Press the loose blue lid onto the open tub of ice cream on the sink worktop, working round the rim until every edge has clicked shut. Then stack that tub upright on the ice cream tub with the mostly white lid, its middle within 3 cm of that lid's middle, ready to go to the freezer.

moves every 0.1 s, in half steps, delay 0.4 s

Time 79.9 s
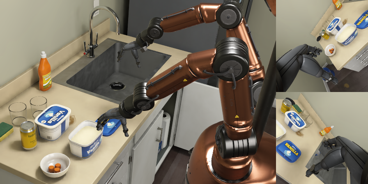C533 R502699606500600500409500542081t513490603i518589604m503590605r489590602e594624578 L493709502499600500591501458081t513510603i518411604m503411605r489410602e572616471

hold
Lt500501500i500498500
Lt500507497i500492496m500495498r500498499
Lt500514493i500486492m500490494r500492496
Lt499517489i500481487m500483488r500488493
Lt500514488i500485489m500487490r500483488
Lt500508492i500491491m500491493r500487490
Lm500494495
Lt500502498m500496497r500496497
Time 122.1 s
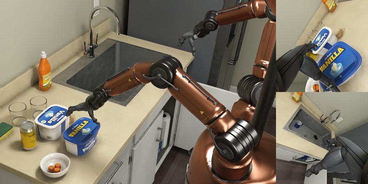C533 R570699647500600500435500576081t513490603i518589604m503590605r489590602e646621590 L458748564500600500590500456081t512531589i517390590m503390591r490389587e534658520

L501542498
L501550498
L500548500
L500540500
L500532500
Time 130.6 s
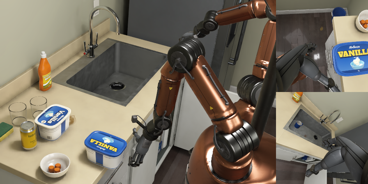C533 R570699647500600500435500576081t513490603i518589604m503590605r489590602e646621590 L511754531449558564505428569081t513531589i518390590m503389591r490388587e545635508

L492528506552468521500e445618510
L492528506551470520500e455620504
L494524507547472519500e461622483
L496520505538476514500e469604469
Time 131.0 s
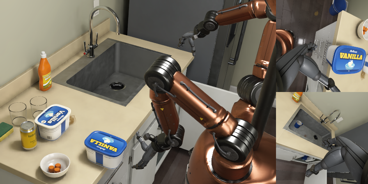C533 R570699647500600500435500576081t513490603i518589604m503590605r489590602e646621590 L513757531427522565505407537081t513531589i518390590m503389591r490388587e528653502

L498514501526484511500e480578468
L499506502515492506500e491542481
L500502500
L500500500
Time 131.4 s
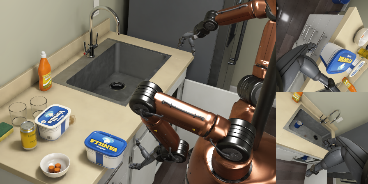C533 R570699647500600500435500576081t513490603i518589604m503590605r489590602e646621590 L511762532413489549514401503081t513531589i518390590m503389591r490388587e518678501

hold
L498500499
L484516498e494516476
L465530499500502500500e491524458
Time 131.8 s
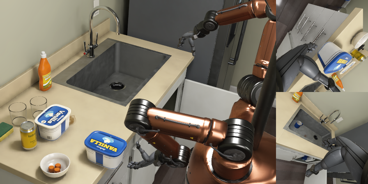C533 R570699647500600500435500576081t513490603i518589604m503590605r489590602e646621590 L510764532411479540519402491081t513531589i518390590m503389591r490388587e515689497

L458526503
L458512509
L463504515
L469502516
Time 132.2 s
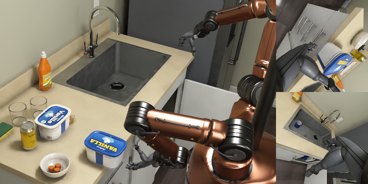C533 R570699647500600500435500576081t513490603i518589604m503590605r489590602e646621590 L508766532411479540519402491081t513531589i518390590m503389591r490388587e514690495

L481500509
hold
L498498499
hold
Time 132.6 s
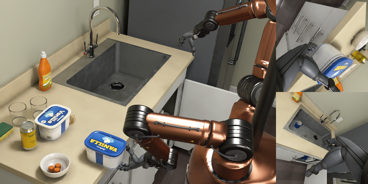C533 R570699647500600500435500576081t513490603i518589604m503590605r489590602e646621590 L499769534411479540519402491081t513531589i518390590m503389591r490388587e514691491

Lt501499502i502505504m500505506r498505506
Lt501491509i501505505
Lt500483512i500505505m500506506r499507507
Lt498482511i501504504m500505506r501510507
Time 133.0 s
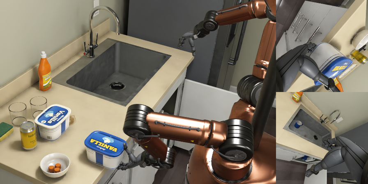C533 R570699647500600500435500576081t513490603i518589604m503590605r489590602e646621590 L497769535411479541519402491081t513531589i518390590m503389591r490388587e514690490

Lt497476508i501501501m500505505r500503504
Lt498471506i500505504m500506506r500504503
Lt500476503i499506504m500515505r501515506
Lt500485502i498506504m500517505
